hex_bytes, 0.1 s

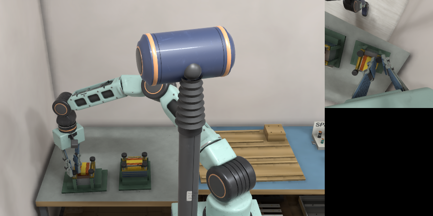R -339 1071 1330, 0 100 -1, -77 0 -64, 20. Base. Camera 1170, 0 52 85, 100 1 0

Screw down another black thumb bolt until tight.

80080180E812805AA1E8C800800800
